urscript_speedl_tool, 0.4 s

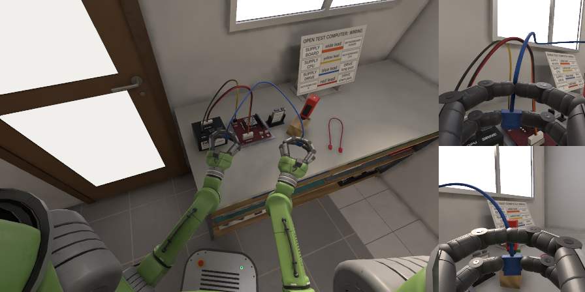R 302 519 397, 44 -23 87, 89 1 -45, 0, tips 19 -9 129, 18 0 130, -18 17 130, -18 -18 130. L 28 519 433, 26 -19 95, 97 0 -26, 0, tips 18 9 131, 18 -5 132, -18 -18 130, -18 18 130. Base. Camera 1589, 0 81 58, 100 0 0

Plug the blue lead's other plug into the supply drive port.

speedl(in_tool([-0.001, 0.000, 0.001, 0.00, 0.00, 0.00]), a=5) # right
rq_move(255) # right
set_thumb([0.000, 0.000, 0.000]) # right
set_index([0.000, 0.000, 0.000]) # right
set_middle([0.000, 0.000, 0.000]) # right
set_ring([0.000, 0.000, 0.000]) # right
speedl(in_tool([-0.001, 0.000, 0.001, 0.00, 0.00, 0.00]), a=5) # left
rq_move(255) # left
set_thumb([0.000, 0.000, 0.000]) # left
set_index([0.000, 0.000, 0.000]) # left
set_middle([0.000, 0.000, 0.000]) # left
set_ring([0.000, 0.000, 0.000]) # left
set_base([0.005, -0.038, 0.064])
